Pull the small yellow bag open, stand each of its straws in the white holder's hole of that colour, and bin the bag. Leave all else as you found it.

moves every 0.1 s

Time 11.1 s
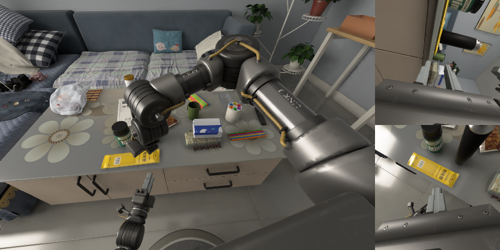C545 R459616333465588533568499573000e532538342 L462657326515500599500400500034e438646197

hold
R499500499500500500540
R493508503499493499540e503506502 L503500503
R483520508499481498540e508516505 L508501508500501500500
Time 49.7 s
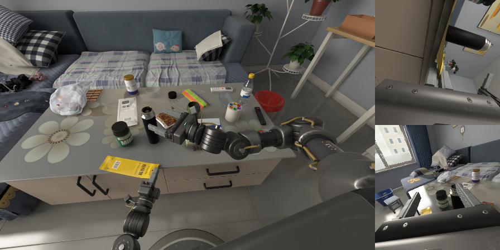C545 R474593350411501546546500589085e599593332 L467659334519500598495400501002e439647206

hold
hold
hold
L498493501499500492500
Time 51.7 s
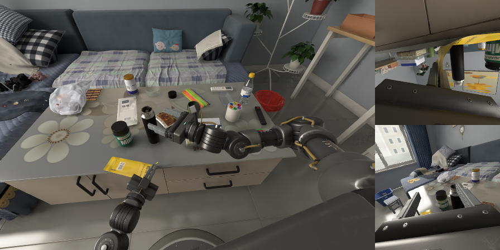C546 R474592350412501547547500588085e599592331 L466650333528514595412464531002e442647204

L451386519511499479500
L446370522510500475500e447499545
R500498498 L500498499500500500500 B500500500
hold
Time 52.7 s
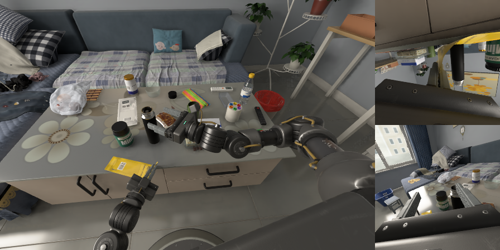C546 R474592350411500546546500589085e599592331 L466650333528515595412464532002e442647204

L496494500
L495493501
R501502499 L495491501
L495489501
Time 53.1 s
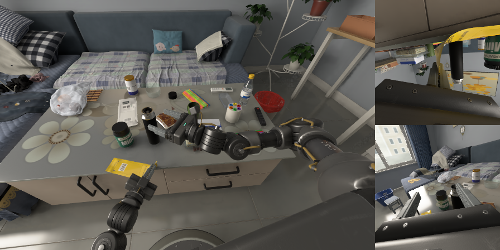C545 R474594351411501546546500589085e599593331 L465648333528515595412464532002e441647205

L495488501
L495487501
L494486502
L494485502
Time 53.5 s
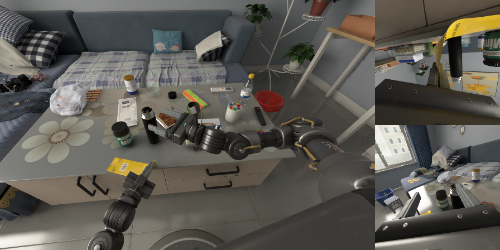C545 R474593351411501546546500589085e599593331 L463645333529516595412464532002e440647205

L493485502
L493485501
R499497499 L492485501
L492486501
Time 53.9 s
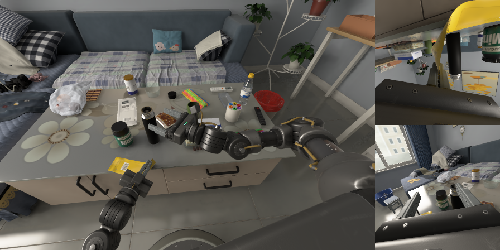C545 R474593351412501547547500588085e599593332 L462641333529516594412465533002e438647206

L492486502
L493486502
R499499500 L493486502
L493487502
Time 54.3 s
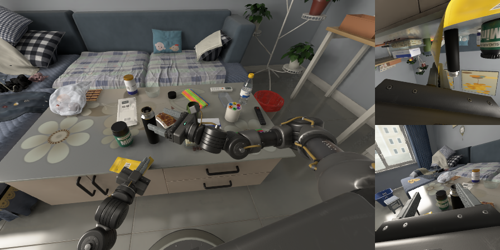C545 R474593350411501546546500589085e599593332 L460637334528515595412464532002e436647207

L493487502
L494488501
L494489501
L494491501
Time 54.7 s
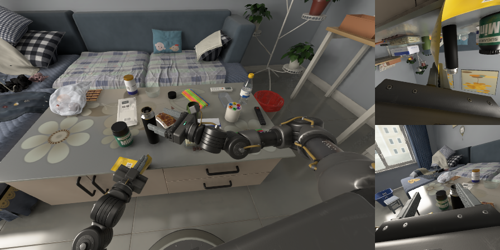C545 R474593351411501546546500589085e599593332 L458633334529515595412464532002e434647209

L495492501
hold
hold
hold
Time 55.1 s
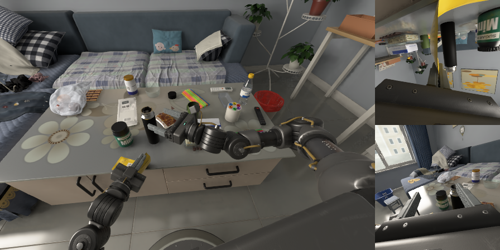C545 R474593351411501546546500589085e599593332 L457631335528515595412464532002e432647210

hold
L501502500
hold
hold
L501499500
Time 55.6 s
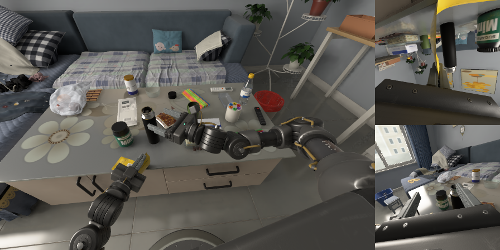C545 R474593351411501546546500589085e599593332 L457632335528515595412464532002e433647210

L501497500
L500495500500501499500
L499492501501501498500
L498490502501501497500
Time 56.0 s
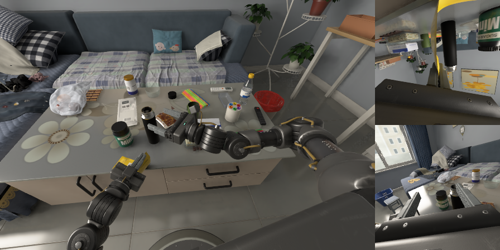C545 R474593351411501546546500589085e599593332 L457630335530514595412465533002e431647211

L497488502500501497500
L496484503500501497500
L495481504501501496500
L494476505501501495500
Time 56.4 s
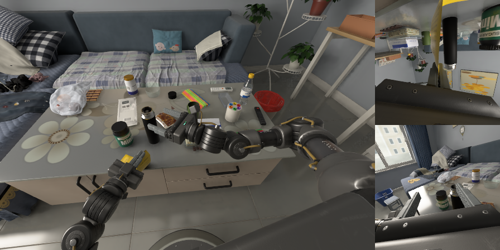C545 R474592351411501547547500589085e599593332 L457626335532514594411471535002e428647213

L492470506502502495500
L490466507502502495500
L488462510504502495500
L486452512504503492500
L484442515504503490500
R500500500 L482433518504504487500
R499500500 L499500500500500500500
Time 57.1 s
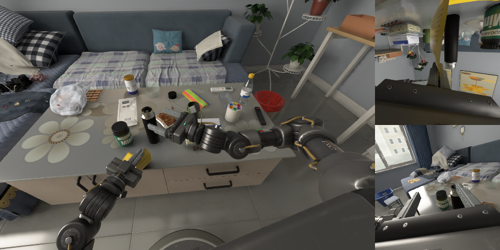C545 R474592351411501547547500589085e599593332 L457624335534515593411474537002e425646216

hold
hold
hold
hold
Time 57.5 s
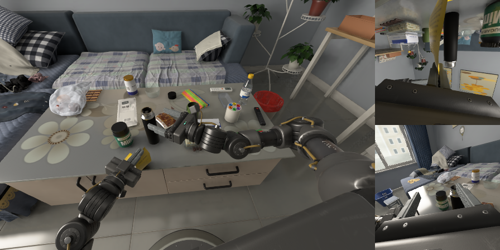C545 R474593351411501546546499589085e599593332 L456623336534514593411473536002e424646216

L502505499
R499501500
L501502499
hold
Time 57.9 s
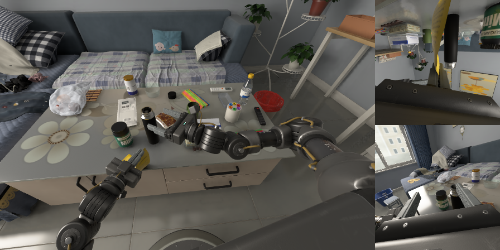C545 R474593351411501546546500589085e599593332 L456624335534514593411474536002e424646215

hold
hold
hold
L500498500
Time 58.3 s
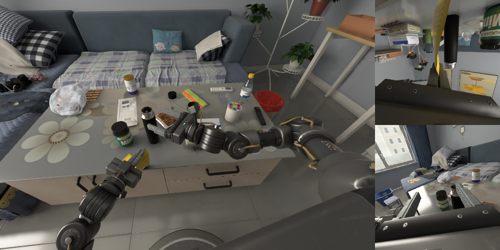C545 R474593351411501546546500589085e599593332 L457624335534515593411474537002e424646215

L500496501
L499494501
R501499500 L499493501
L498491502
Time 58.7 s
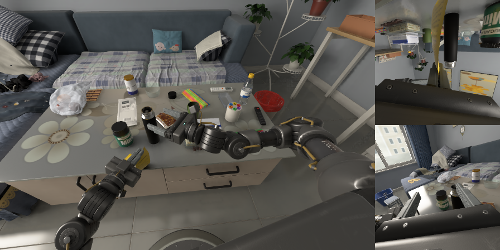C545 R474593351411501546546500589085e599593332 L456623336534515593411474537002e424646216

L498490502
L497489502
R500500500 L497488502
L496487502
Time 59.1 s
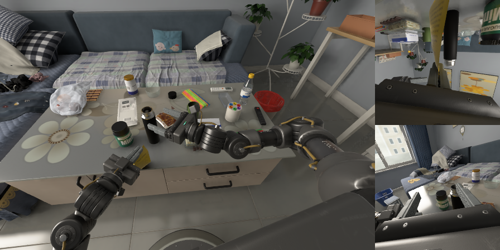C545 R474592351411501546546499589085e599593332 L456620336534515593411474537002e421646219

L496486503
L496488503
L497489502
L496489502
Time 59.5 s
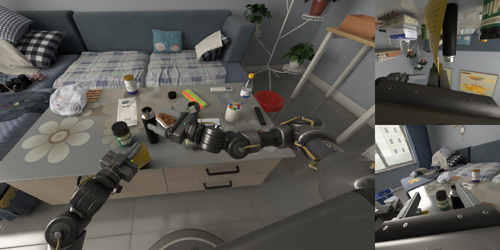C545 R474592351411501546546499589085e599593332 L455615337534515593411474537002e418645222

L496489502
L497490502
L497490503
L497490503
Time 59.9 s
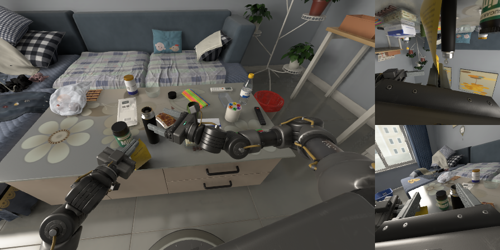C545 R474592351411501546546499589085e599593332 L454611338534514593411474536002e415644225

L497491502
L497491502
L497491502
R499500500 L497492502
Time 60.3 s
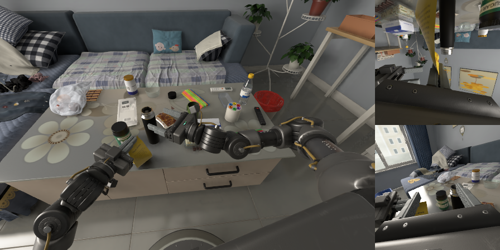C545 R474593351411501546546499589085e599593332 L452607338534514593411474536002e412643229

L497492501
L497491501
L497491501
L497491502
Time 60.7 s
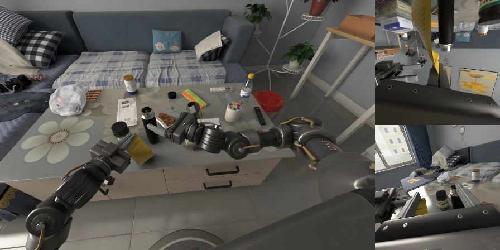C545 R474593351411501546546500589085e598593332 L451603339534514593411474536002e408641232

L498491502
L497490502
L496488502
R500500500 L497489502
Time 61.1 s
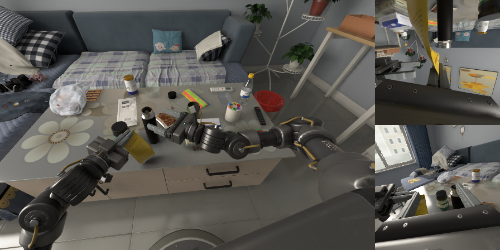C545 R474592351411501546546500589085e598593332 L450600339534514593411474536002e404638236

L498490502
L498489502
L497489502
L497489502
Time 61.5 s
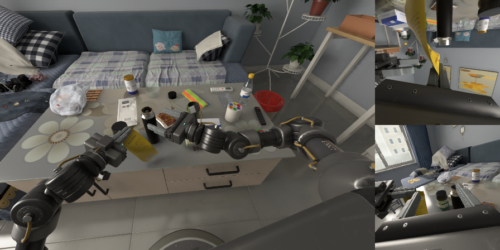C545 R474592351411501546546500589085e599593332 L450596340534515593411474537002e399635240

L496488503
L496486503
L495486503
L495485503
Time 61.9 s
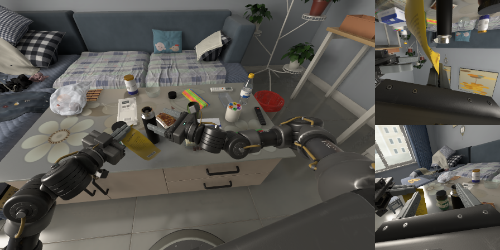C545 R474592351411501546546499589085e599593332 L450594340534516593411475537002e395632244

L495485503
L495486503
hold
hold
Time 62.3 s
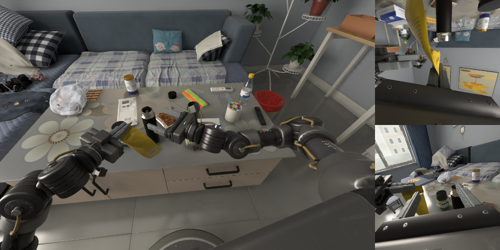C545 R474592351411501546546499589085e599593332 L449592340534516593411475537002e392629246

L496493503
hold
hold
hold
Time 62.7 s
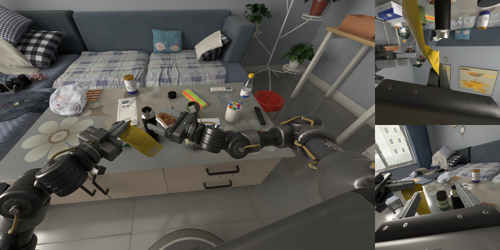C545 R474592351411501546546499589085e599593332 L448590341534514593411474536002e392629247

hold
hold
L501504500
L501504499
